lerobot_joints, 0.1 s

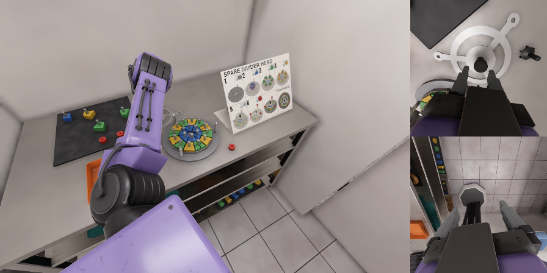R joints 151 45 66 107 -2 -123 99, 388 -170 385, 0 0 -100, 0 -100 0, 94. L joints 120 45 -54 54 55 -76 70, 325 770 75, 0 0 -100, 81 59 0, 45. Torso joints 733. Base. Head 52 48. Camera 99 63 627, 41 53 -74, 79 -62 0
{"right_j1.pos": 150.8, "right_j2.pos": 44.9, "right_j3.pos": 65.6, "right_j4.pos": 107.0, "right_j5.pos": -2.3, "right_j6.pos": -123.3, "right_j7.pos": 99.3, "right_grip.pos": 100, "left_j1.pos": 119.8, "left_j2.pos": 44.9, "left_j3.pos": -54.5, "left_j4.pos": 54.1, "left_j5.pos": 55.3, "left_j6.pos": -76.0, "left_j7.pos": 69.7, "left_grip.pos": 48, "t1.pos": 733.1, "forward.pos": 0.0, "left.pos": 0.0, "turn_left.pos": 0.0, "pan.pos": 51.9, "tilt.pos": 48.0}

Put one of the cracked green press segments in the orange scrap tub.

{"right_j1.pos": 150.6, "right_j2.pos": 45.1, "right_j3.pos": 65.6, "right_j4.pos": 107.2, "right_j5.pos": -2.6, "right_j6.pos": -123.1, "right_j7.pos": 99.2, "right_grip.pos": 100, "left_j1.pos": 127.9, "left_j2.pos": 32.8, "left_j3.pos": -59.8, "left_j4.pos": 73.3, "left_j5.pos": 56.0, "left_j6.pos": -70.1, "left_j7.pos": 64.4, "left_grip.pos": 38, "t1.pos": 734.3, "forward.pos": 0.0, "left.pos": -0.1, "turn_left.pos": 0.0, "pan.pos": 51.9, "tilt.pos": 48.0}
